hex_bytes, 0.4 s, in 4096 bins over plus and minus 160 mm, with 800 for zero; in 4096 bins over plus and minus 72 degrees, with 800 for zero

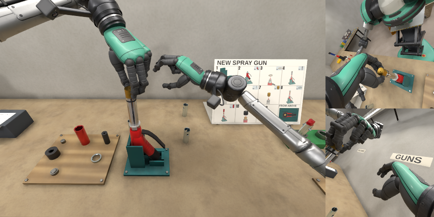R -3 197 446, -76 49 42, -43 -87 25, 45, tips 15 17 124, 23 77 125, 6 77 125, -10 40 66, -22 39 59. L -77 172 311, 3 100 1, -72 1 70, 14, tips 14 -33 124, 23 -65 126, 6 -57 124, -10 -43 56, -22 -42 51. Base. Head 0 22. Camera 1208, 0 59 80, 100 0 0

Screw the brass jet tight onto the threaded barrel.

8008008008008008008678008008008008008008008008008008008008008008008027FC7FE8018018C5FFF800800800800800800800800800800800800800800800800800800800800
